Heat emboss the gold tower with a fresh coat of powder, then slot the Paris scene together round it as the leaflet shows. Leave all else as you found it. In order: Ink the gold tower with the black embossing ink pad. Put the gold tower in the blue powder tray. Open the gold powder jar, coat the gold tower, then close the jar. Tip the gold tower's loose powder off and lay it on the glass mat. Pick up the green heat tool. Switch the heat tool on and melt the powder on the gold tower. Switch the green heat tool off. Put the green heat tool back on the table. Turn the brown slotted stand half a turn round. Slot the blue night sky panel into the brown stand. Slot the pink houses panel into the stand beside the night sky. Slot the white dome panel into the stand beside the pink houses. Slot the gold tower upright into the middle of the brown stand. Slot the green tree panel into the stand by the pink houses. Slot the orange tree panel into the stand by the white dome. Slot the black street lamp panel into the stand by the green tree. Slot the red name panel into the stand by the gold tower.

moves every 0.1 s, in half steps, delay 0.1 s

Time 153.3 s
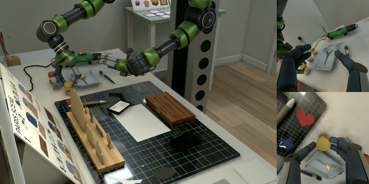C528 R427643540500600500405500530034t500474645i512525647m488525647e462559608 L465630564417509555548563561062t500540645i512461647m488461647e568578567

Rt500501500i500499500m500499500
R502498502t500511496i500492497m500492497
R502494502t500522491i500483494m500483494
R502486500t500529486i500477491m500477491
R502474500t500527488
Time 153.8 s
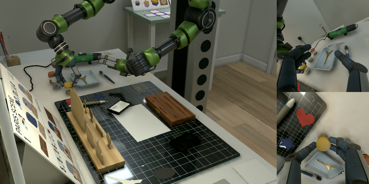C528 R427643540500600500405500530029t500477645i512523646m488523646e463559608 L465630564417509555548563561062t500540645i512461647m488461647e568578567

R502466502i500477491m500477491
R502464502m500476491
R502474502
hold
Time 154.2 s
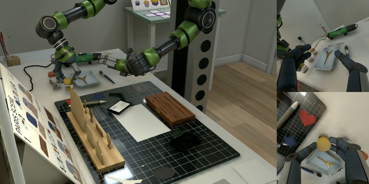C528 R427639540500600500405500530028t500478644i512523646m488523646e464561609 L465630564417509555548563561062t500540645i512461647m488461647e568578567

hold
hold
R508476512498504500500
R516454524494512500500
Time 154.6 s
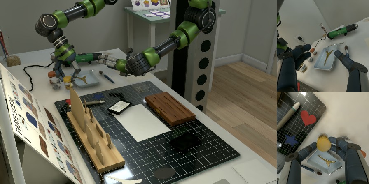C528 R427637540500600500405500530028t500478644i512523646m488523646e464561610 L465630564417509555548563561062t500540645i512461647m488461647e568578567

R524436538484524500500
R532436550476536500500
R537450562470548500500
R541466572466554500500
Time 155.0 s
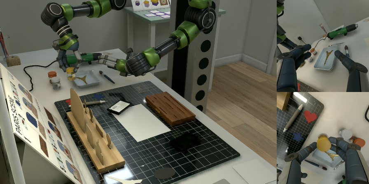C528 R431627546499600490410504544028t500478644i512523646m488523646e472569621 L465630564417509555548563561062t500540645i512461647m488461647e568578567

R545484580464558500500
R547494584462558500500
R549500586462558500500
R549500586462558500500
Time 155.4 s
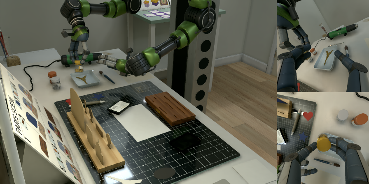C528 R438624559493595471430516569028t500478644i512523646m488523646e490579643 L465630564417509555548563561062t500540645i512461647m488461647e568578567

R549502586462558502500 L500500502
R549502584464558502500 L498500502t500496500i500504500m500504500
R549504576466554502500 L490506508t500493499i500506499m500506499
R549508562468550500500 L480510516t500497500i500503500m500503500
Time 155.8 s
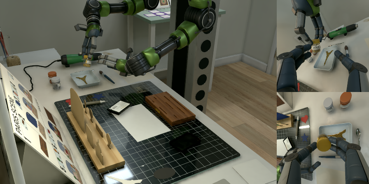C528 R446624573480587455456533584028t500478644i512523646m488523646e514579664 L465630564417509555548563561059t500538645i512463647m488462647e568578567

R546514536476538500500 L468516526t500491499i500507499m500507499
R540518510484526500500 L458518530t500501500i500500501m500500501
R524514498492514502500 L454518532498500500500i500499500
R512508496 L456514530t500497501i500503501m500503501
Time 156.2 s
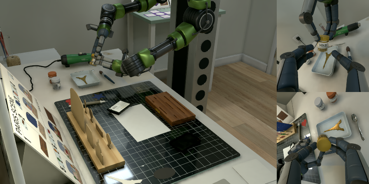C528 R453626578470581449475545586028t500478644i512523646m488523646e528573678 L459633568417509555547563561049t500533645i512467647m488467646e566579563

L466508524t500496501i500505500m500505500
L478504516
L488500510t500495500i500506500m500506500
Lt500494500i500505500m500505500
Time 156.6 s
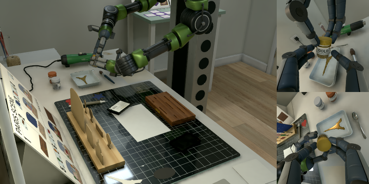C528 R454627578469580449476545586028t500478644i512523646m488523646e528572680 L453634572417509555547564561043t500530646i512471647m488471647e562580560

Lt500494500i500505500m500505500
Lt500494500i500506500m500506500
Lt500499500i500505500m500501500
Rt500525490i500476491 Lt500498499i500501499m500501499
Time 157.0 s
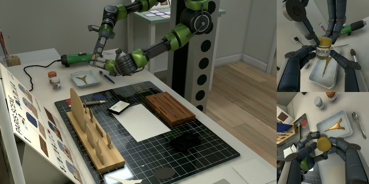C528 R454627578469580449476545586028t500478644i512523646m488523646e528572680 L452634573417509555547564561033t500525646i512476647m488475647e562580560

Lt500487495i500508497m500509497
Lt500476490i500516494m500518494
Lt500469485i500523491m500524491
Lt500471487
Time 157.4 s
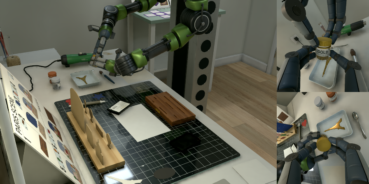C528 R454627578469580449476545586028t500478644i512522646m488523646e528572680 L452634573417509555547564561030t500523645i512477646m488476646e562580560

hold
Lm500523492
hold
hold
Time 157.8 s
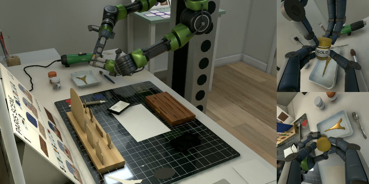C528 R454627578469580449476546586028t500478644i512522646m488523646e528572680 L452634573417509555547564561029t500522644i512477646m488476646e562580560

hold
R502500502502494504500
R502500502506488510500
R502500502508480516500
R502500502512474520500
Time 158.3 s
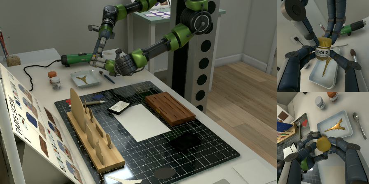C528 R454627578469580448473544585028t500478644i512522646m488523646e528572680 L452635573417509555547564561029t500523644i512477646m488476646e562580560

R502500502512470522500 L502500498500500500500
R500500502514468524500
R500500502514468524500
R500498502514468524500
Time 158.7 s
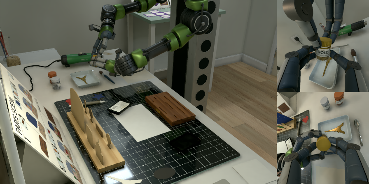C528 R454627578467579448455535582028t500477644i512522646m488522646e528573678 L452634573417509555547564561029t500523645i512478645m488477646e562580560

R502498502514468524500
R502498502512468524500
R502498502512468524500
R502498502512470522500
